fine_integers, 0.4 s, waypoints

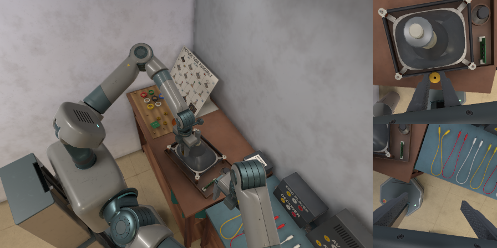R 348 -400 379, 0 0 -100, 0 -100 0, 128. L 469 -4 154, 0 1 -100, 1 -100 -1, 25. Base. Camera 54 -508 1144, 42 50 -76, 78 -63 2
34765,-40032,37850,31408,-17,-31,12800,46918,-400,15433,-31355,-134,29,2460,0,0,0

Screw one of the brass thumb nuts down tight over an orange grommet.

34778,-39954,37908,31407,-18,-9,12800,45945,-9740,13803,-30979,-5029,-26,1482,13,-19,-9
